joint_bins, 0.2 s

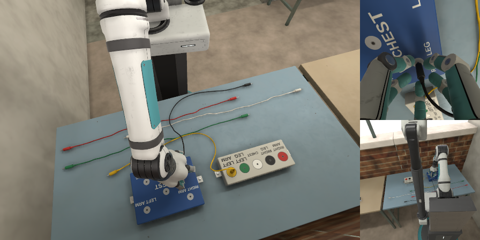R joints 0 43 96 15 49 -130, 600 50 898, -11 19 -98, -49 85 22, 32, tips 0 -27 149, 22 -7 146, 14 18 147, -13 19 146, -22 -7 146. Torso joints 719. Base. Camera 731 74 1522, -46 0 -89, 9 99 -5

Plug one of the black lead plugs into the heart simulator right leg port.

114 115 143 88 107 171 14 128 137 123 117 131 122 121 119 122 135 119 122 139 132 122 128 128 128 128
